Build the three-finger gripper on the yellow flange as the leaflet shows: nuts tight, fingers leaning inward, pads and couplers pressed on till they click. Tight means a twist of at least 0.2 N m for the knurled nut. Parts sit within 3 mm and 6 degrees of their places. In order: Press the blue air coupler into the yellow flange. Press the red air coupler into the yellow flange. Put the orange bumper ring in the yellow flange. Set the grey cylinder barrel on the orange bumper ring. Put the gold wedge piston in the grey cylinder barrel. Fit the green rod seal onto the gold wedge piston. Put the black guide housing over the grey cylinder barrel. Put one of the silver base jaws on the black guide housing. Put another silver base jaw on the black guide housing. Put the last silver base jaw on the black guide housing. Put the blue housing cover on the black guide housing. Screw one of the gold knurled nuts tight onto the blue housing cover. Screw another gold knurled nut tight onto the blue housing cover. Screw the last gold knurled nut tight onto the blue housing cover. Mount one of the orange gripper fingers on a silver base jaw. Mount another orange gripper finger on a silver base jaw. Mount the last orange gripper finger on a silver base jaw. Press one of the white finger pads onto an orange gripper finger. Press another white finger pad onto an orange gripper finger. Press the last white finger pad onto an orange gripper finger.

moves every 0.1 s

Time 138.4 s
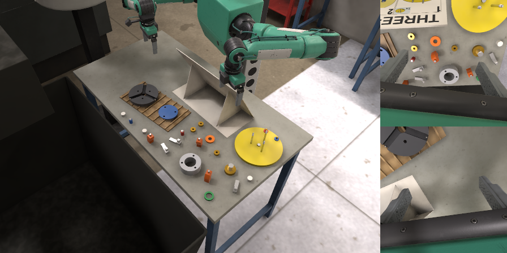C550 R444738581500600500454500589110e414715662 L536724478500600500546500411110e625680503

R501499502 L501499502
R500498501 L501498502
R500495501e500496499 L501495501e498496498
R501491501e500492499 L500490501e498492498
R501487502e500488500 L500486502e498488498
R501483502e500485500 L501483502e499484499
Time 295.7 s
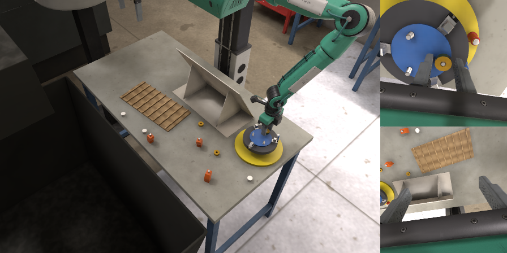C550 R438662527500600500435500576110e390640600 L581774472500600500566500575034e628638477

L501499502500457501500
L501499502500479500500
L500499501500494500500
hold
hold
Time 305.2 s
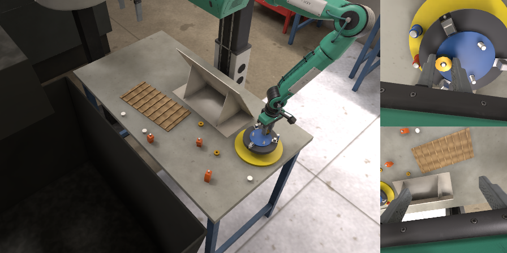C550 R438662527500600500435500576110e390640600 L581774472500600500415500448025e628638477

L499499503500533501500
L499499503500533501500
L500499503500533501500
L500499503500533501500
L500499503500533500500
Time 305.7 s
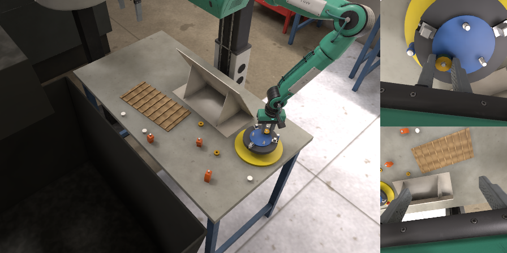C550 R438662527500600500435500576110e390640600 L581774472499600501400499505025e627638476

L500499503500531500500
L500499503500520500500
hold
hold
L500499502500502500514
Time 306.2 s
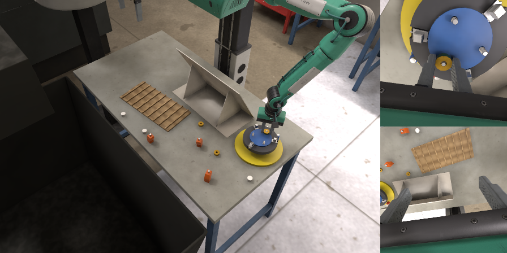C550 R438662527500600500435500576110e390640600 L581774472499600501404499527029e627638476

L500499502500502500510
L500497502
L500486501
L498476501500499500508
L489473498500495500500
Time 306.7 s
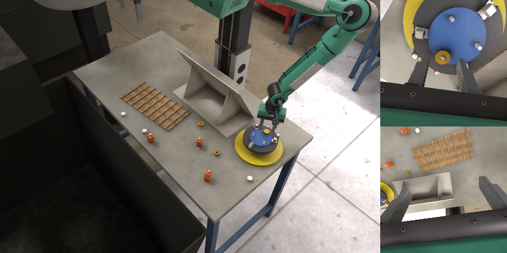C550 R438662527500600500435500576110e390640600 L580768472500600501404499527043e628634477

L478478496500490500500
L473486494500486500500
L472493494500483500500
L472496493500481500500
L472498493500481500500
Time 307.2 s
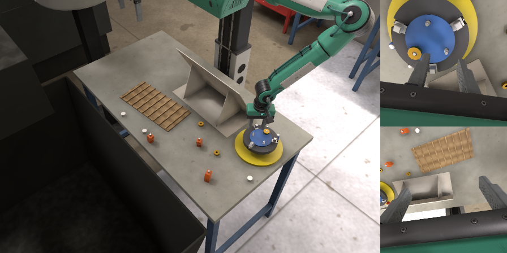C550 R438662527500600500435500576110e390640600 L565762468500600501400500498043e627636476

L472499494500482500500
L472500494500482500500
L472501494499481500500
L473502494499481500500
L473503494500482500500
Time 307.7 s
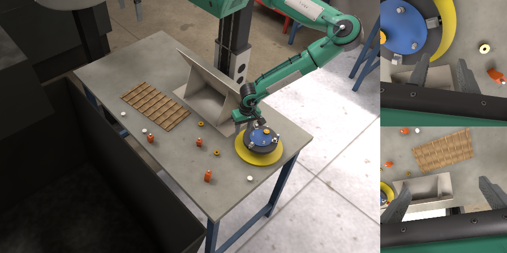C550 R438662527500600500435500576110e390640600 L551763464500600501407500464043e622647472

L472503494500482500500
L473504493500482500500
L473505494500482500500e481520490
L474507494500481500500
L474509494499481500500
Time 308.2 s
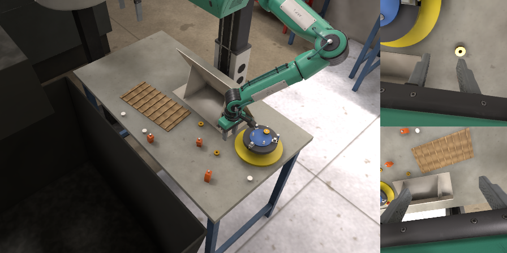C550 R438662527500600500435500576110e390640600 L536767459500600501424500435043e614658468

L476513495499482500500
L478516495500482500500
L481522496500483500500
L484527497499486500500
L491525499499492500500
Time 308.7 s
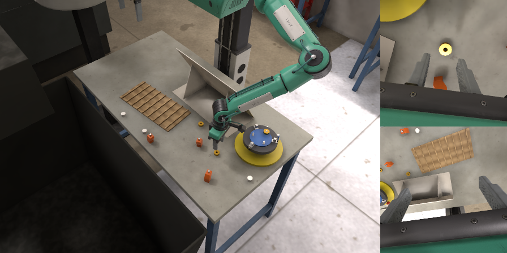C550 R438662527500600500435500576110e390640600 L526779457500600501446500416043e604670465

L497520500
L500511501500499500500
hold
hold
hold
L500509501499506501500
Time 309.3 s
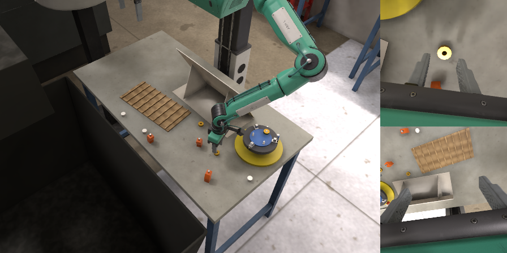C550 R438662527500600500435500576110e390640600 L525783456500600501448501415043e601674465

L500519501499510501500
L500521501499508500500
L500517500500504500500
L501510501
hold
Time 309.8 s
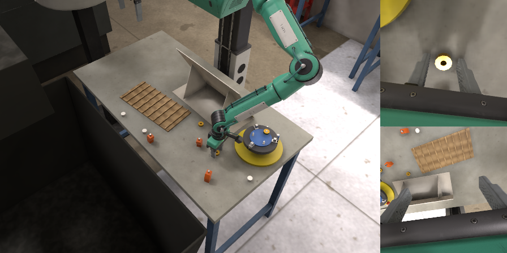C550 R438662527500600500435500576110e390640600 L525792456499600501439500421043e598679466

hold
L500498502499500500460
L500499501499500500460
L500499501500500500460
hold
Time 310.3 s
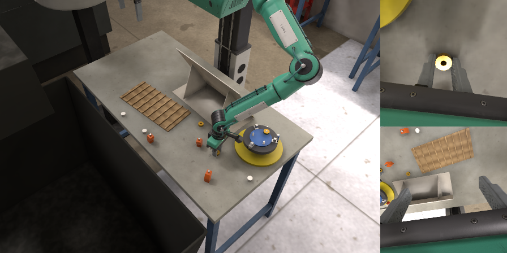C550 R438662527500600500435500576110e390640600 L525792456499600500439500421025e598679466

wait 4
L500500500
hold
hold
hold
L501488501500499500500
L503476501500497500500
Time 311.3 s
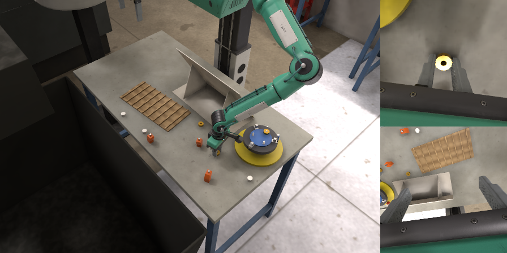C550 R438662527500600500435500576110e390640600 L526791456499600500439500421025e599678466

L508470501500492500500
L512471502500487500500
L515476502500484500500
L516480501500483500500
L517483500500482500500
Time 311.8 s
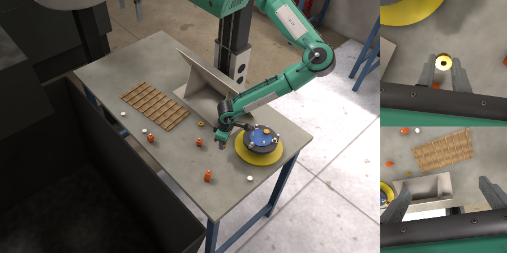C550 R438662527500600500435500576110e390640600 L532778456499600500459500409025e608668466

L518484500500482500500
L519484501500482500500
L519484502500482500500
L519485504500482500500
L519486505500482500500
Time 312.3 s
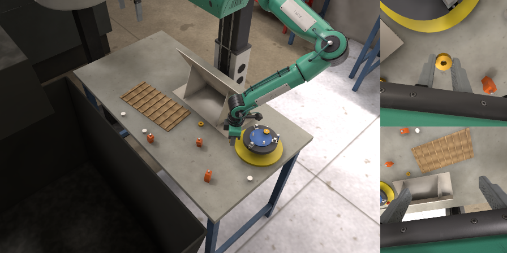C550 R438662527500600500435500576110e390640600 L542770456499600500492500400025e615658469

L519486506501482500500
L519487507501483500500
L519488509500483500500
L519488511500482500500
L519489512500482500500
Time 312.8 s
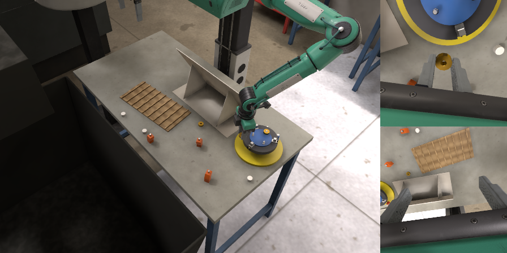C550 R438662527500600500435500576110e390640600 L552763459499600500525500403025e622647472

L519490513500482500500
L519491514500482500500
L519493514500483500500
L519499515500485500500
L518506515500487500500
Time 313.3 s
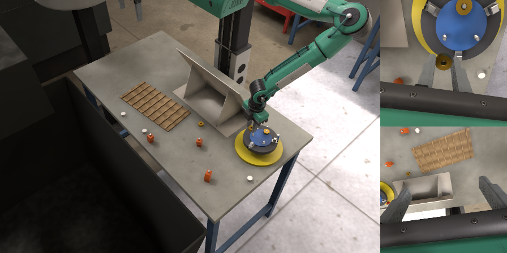C550 R438662527500600500435500576110e390640600 L562760466499600500554500416025e626638475

L512512510500491500500
L506515505
L501510502
L500503502
hold
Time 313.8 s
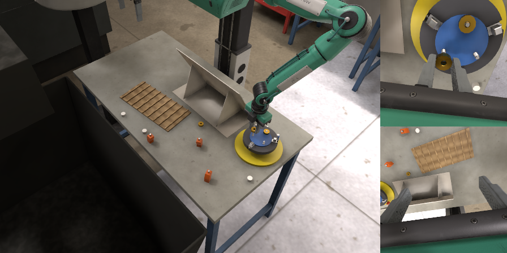C550 R438662527500600500435500576110e390640600 L565766468499600500561501420025e626640475

hold
hold
hold
L500505501
L501510501
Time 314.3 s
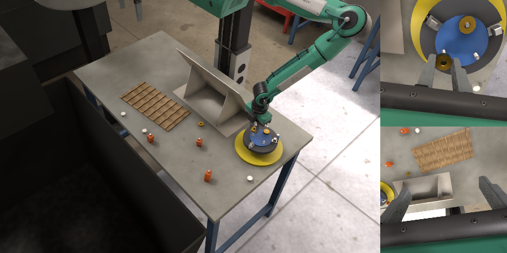C550 R438662527500600500435500576110e390640600 L565767469499600500561501420025e625640475

L501509502
L500505502
L500503502
L500504502
L500506501
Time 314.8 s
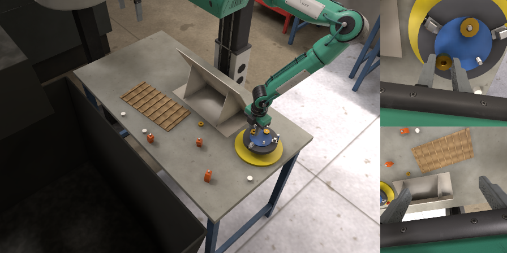C550 R438662527500600500435500576110e390640600 L565771469499600500560501420025e624643474

L500507501
L500505501
hold
hold
hold
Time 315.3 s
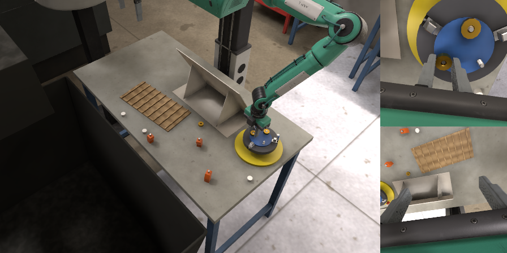C550 R438662527500600499435500576110e390640600 L565772469500600500561500420025e624645473

L500501501500522500500
L500501501500544500500
L500501501500553500500
L500501501500554500500
L500501501500555500500
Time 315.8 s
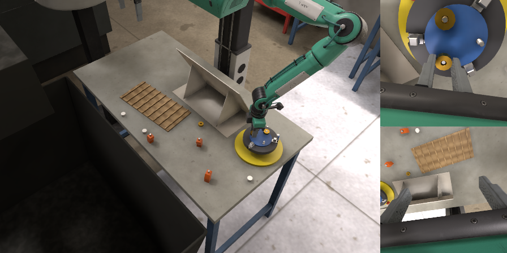C550 R438662527500600500435500576110e390640600 L565773469500600501495501400025e624645473

L500501501500555500500
L500501501500554500500
L500501501499554500500
L500501501499554500500
L500501501500555500500
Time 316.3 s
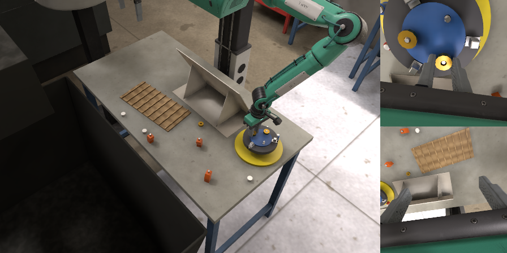C550 R438662527500600500435500576110e390640600 L565773469500600501414500450025e624645473

L500501501500555500500
L500501501499555500500
L500501501499554500500
L500501501500554500500
L500501501500555500500
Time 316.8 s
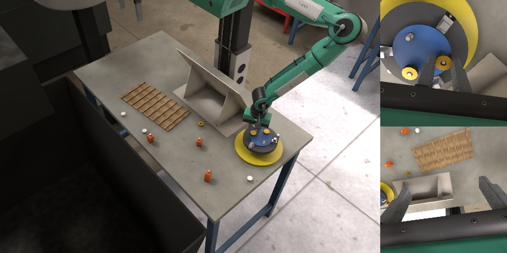C550 R438662527500600500435500576110e390640600 L565773469500600501411499545025e624645473

L500501501500555500500
L500501501500554500500
L500501501500551500500
L500501501500533500500
hold
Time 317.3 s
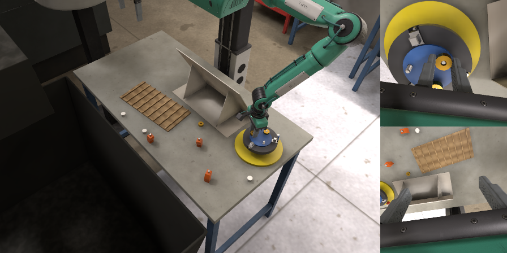C550 R438662527500600500435500576110e390640600 L565773469500600501477499597025e624645473

hold
hold
L500501501500500500514
L500501501500500500509
hold
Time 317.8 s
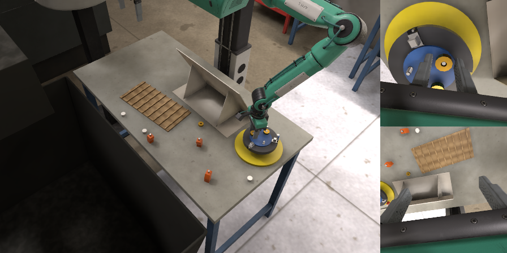C550 R438662527500600500435500576110e390640600 L565773468500600501478499598034e624645473

hold
L500498502499489500500
L500498502499469500500
L500498502500454500500
L500499501500449500500
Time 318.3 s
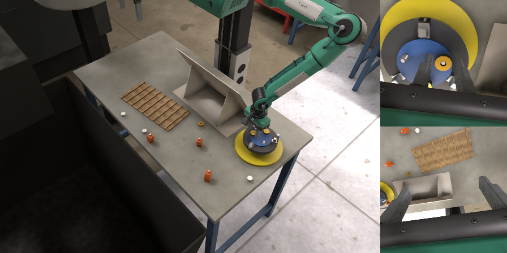C550 R438662527500600500435500576110e390640600 L565773469500600501435499576034e624645473

L500499501500449500500
L500499502500449500500
L501499502500448500500
L501499502500448500500
L500499501499449500500
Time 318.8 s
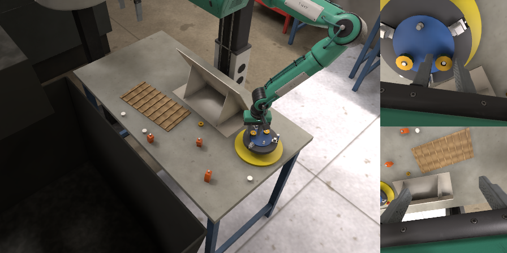C550 R438662527500600500435500576110e390640600 L566773469500600501400500491034e624645473

L500499501499449500500
L500499502500448500500
L500499501500448500500
L500499501500449500500
L500499502500449500500
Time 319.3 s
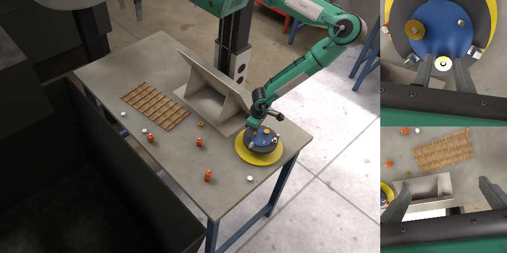C550 R438662527500600500435500576110e390640600 L565773469500600500449500414034e624645473

L500499502500448500500
L500499501500448500500
L500499501500449500500
L501499502500449500500
L501499502500449500500
